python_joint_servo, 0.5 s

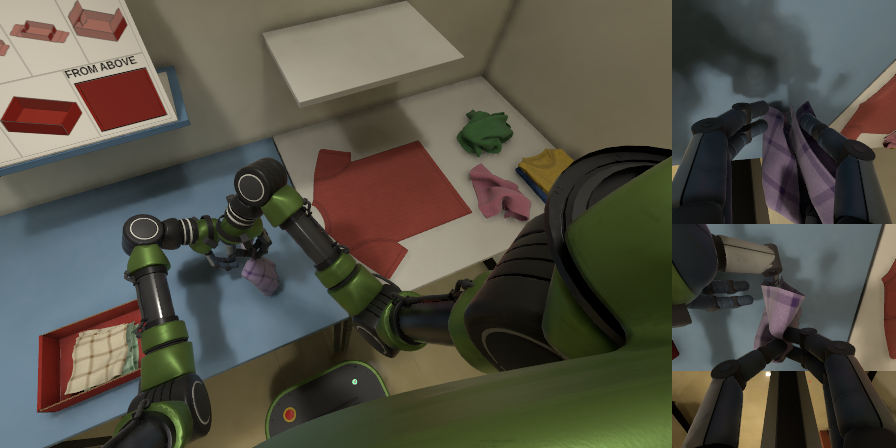R joints -23 12 110 38 -103 125, 468 19 159, -1 0 -100, 7 -100 0, 0, tips 0 -6 143, 12 6 145, -12 7 145. L joints -1 12 88 60 -90 121, 522 60 77, -19 -39 -90, 32 -89 32, 34, tips 0 26 146, 12 -25 147, -12 -25 147. Torso joints 653. Base. Camera 95 -27 842, 46 -21 -86, -41 -91 0
right.servo_j([-0.409, 0.210, 1.913, 0.671, -1.799, 2.174])
right.gripper.move(0.000)
right.move_thumb(0.000, -0.006, 0.143)
right.move_index(0.012, 0.006, 0.145)
right.move_middle(-0.012, 0.007, 0.145)
left.servo_j([-0.024, 0.210, 1.530, 1.056, -1.570, 2.108])
left.gripper.move(0.034)
left.move_thumb(0.000, 0.026, 0.146)
left.move_index(0.012, -0.025, 0.147)
left.move_middle(-0.012, -0.025, 0.147)
torso.move(0.653)
base.move(0.000, 0.000, 0.000)

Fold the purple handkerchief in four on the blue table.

right.move_thumb(0.000, 0.003, 0.139)
right.move_index(0.012, -0.003, 0.141)
right.move_middle(-0.012, -0.003, 0.141)
left.servo_j([-0.035, 0.171, 1.578, 1.055, -1.566, 2.122])
